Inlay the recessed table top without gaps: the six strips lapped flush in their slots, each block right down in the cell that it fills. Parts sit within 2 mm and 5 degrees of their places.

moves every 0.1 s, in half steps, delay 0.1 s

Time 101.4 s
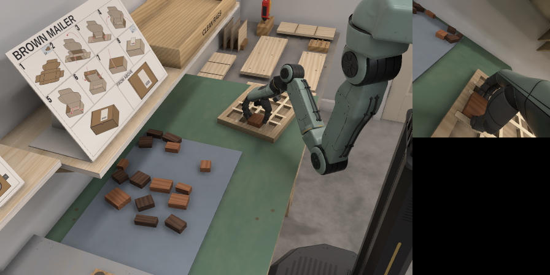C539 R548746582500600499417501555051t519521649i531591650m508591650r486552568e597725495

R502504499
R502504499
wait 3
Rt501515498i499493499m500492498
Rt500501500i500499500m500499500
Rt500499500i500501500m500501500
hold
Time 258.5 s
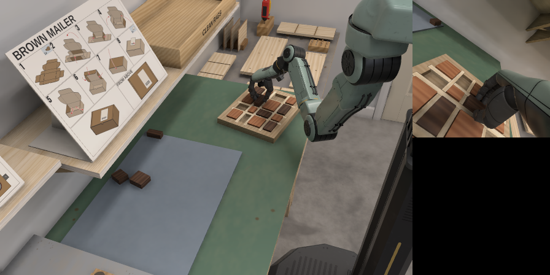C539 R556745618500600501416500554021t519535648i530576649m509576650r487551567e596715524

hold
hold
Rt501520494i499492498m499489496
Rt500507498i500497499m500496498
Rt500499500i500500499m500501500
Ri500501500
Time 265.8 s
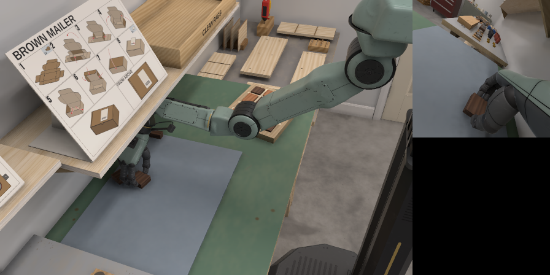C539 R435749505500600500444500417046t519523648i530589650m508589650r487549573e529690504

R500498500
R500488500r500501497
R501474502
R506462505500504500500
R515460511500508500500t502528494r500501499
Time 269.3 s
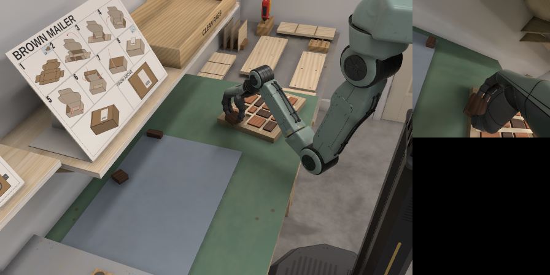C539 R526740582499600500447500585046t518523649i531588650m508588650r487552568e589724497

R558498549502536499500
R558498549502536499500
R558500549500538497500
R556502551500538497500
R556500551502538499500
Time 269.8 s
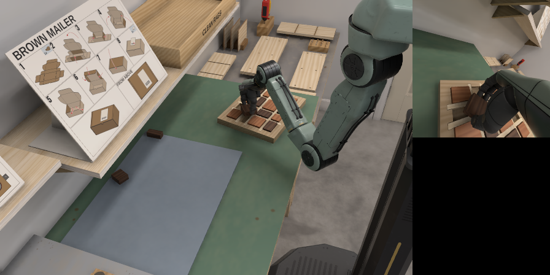C539 R543740596499600500481500598046t518523649i531588650m508588650r487552568e590723500

R558500549500536500500
R558500549500536500500
R559498551502538499500
R558500549500538497500
R556498551500536497500
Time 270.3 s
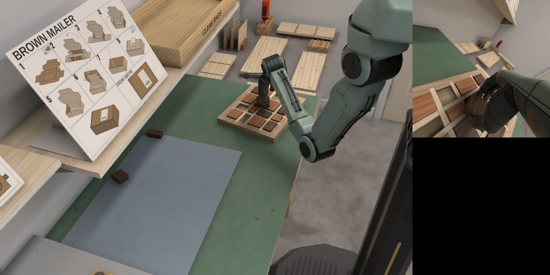C539 R557740608499600500513500599046t518523649i531588650m508588650r487552568e589721508

R554498547502534499500
R552500544502534499500
R544502537502528499500
R534504530500522500500
R524506522500516500500t503528493
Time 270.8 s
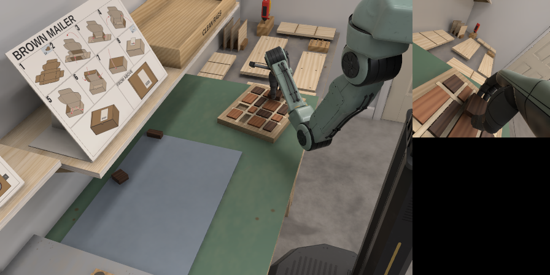C539 R574741622499600500547500588046t518523649i531588650m508588650r487552568e589717518

R515508514502510499500
R506506505
hold
hold
R500508497499504498500
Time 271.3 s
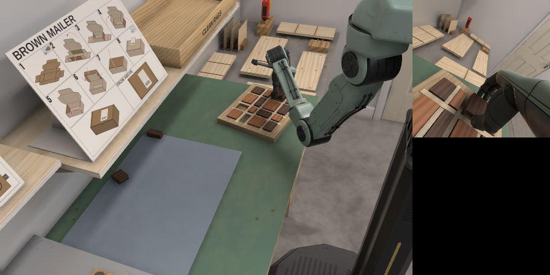C539 R578742626499600501554500584046t519523649i531588650m508588650r487552568e589716521

R502516496499506498500
R502514496499504498500
R499508496
R497502500
hold
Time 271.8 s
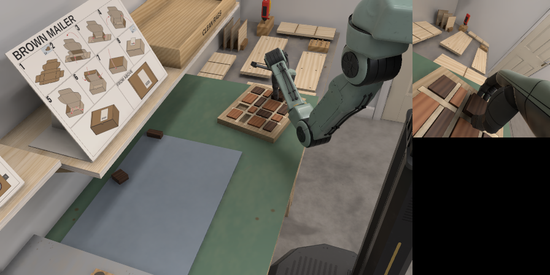C539 R578745625500600500557500582046t519523649i531588650m508588650r487552568e589716520

R500502503
hold
R503500500
hold
R500500497
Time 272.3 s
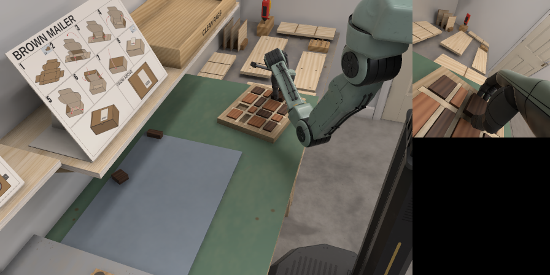C539 R578745625500600500557500582046t519523649i531588650m508588650r487552568e589716520

hold
R499504498
hold
R500502500
hold
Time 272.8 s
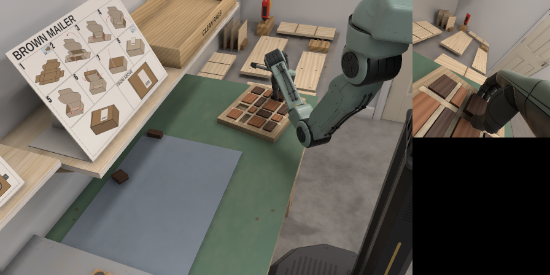C539 R578746625500600500557500582046t519523649i531588650m508588650r487552568e589716520

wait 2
Rt502514498i499492499m500493499
Rt500501500i500499500m500499500
Rt500499500i500501500m500501500
hold
Rt500499500i500501500
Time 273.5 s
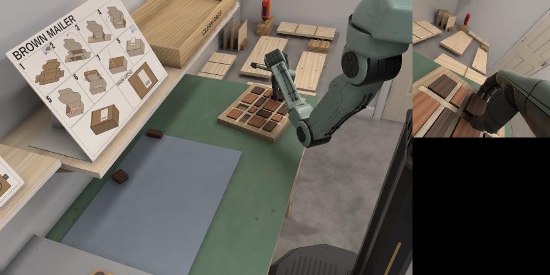C539 R578746625500600500557500582049t519522649i531590650m508590650r487552568e589716520

Rm500501500
Rt500494500i500504500m500504500r500500501
Rt500493500i500505500m500506500r500498505
Rm500504500r500499506
Rt501493500i500501500m500500499r500499507
R498496497t501494500i500498500m500498500r500499506
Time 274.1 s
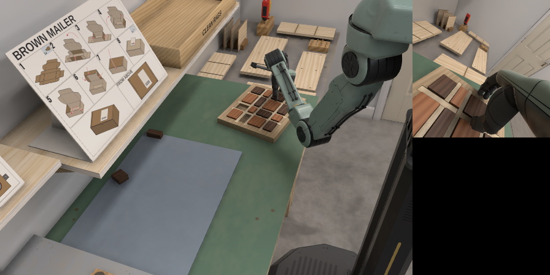C539 R578746625500600500557500582056t519520648i531595650m508596650r487550572e589716520

R494486495m500498500
R485478489500496500500t500499500r500499502
R470478479500492500500t500503500
R455488466500490500500r500500501
R441494456500486500500r500500501
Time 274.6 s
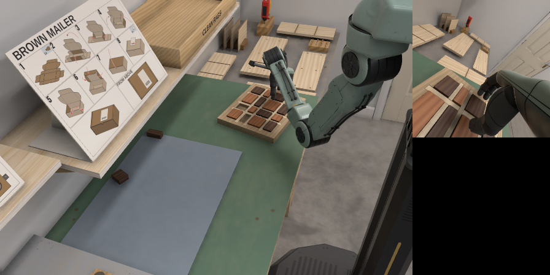C539 R574742623500600500554500584059t520516648i531594650m508594650r487549578e588716519

R431498449500482500500
R422500443500480500500
R418502441498478501500
R417502439498478501500
R415500438498480501500
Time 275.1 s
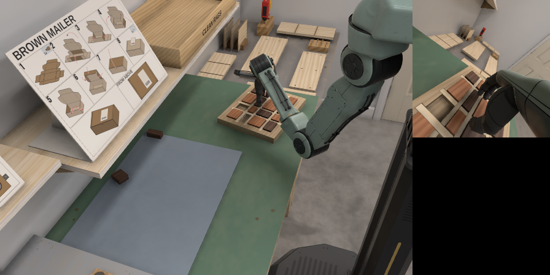C539 R555741608501600501539499592057t520518648i531594650m508594650r487549579e584720510

R415500438498478501500
R414500439498478501500
R414502439498478501500
R415500438498478501500
R415500438498478501500
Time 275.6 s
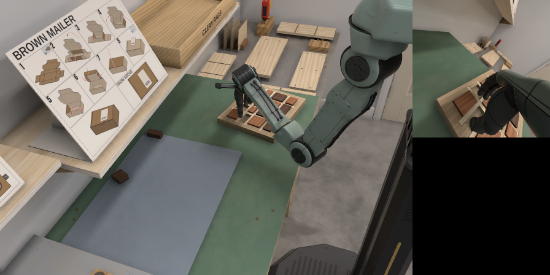C539 R531741591501600501519499598057t520518648i531594650m508594650r487549579e580721502

R415500438498478501500
R415500441498478501500
R415498441498480501500
R415500438498480501500
R415500438498478501500
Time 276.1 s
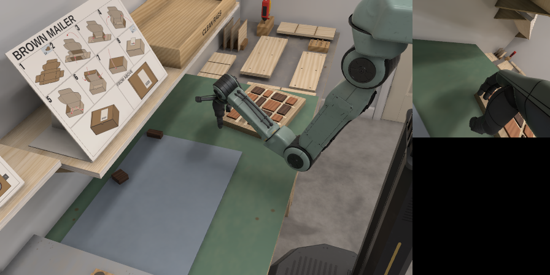C539 R507741574501600500499500600057t520518648i531594650m508594650r487549579e574720498

R415498438498478501500
R414500439498478501500
R415500441501478502500
R417500439501478502500
R417500437498478501500
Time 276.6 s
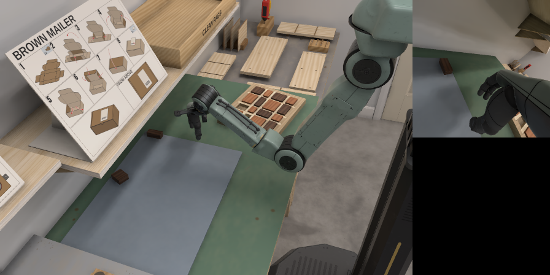C539 R484741557501600501478499598057t520518648i531594650m508594650r487549579e565718494

R414498439498478501500
R414500439498478501500
R415500438498478501500
R415498438500478503500
R415498438500478503500
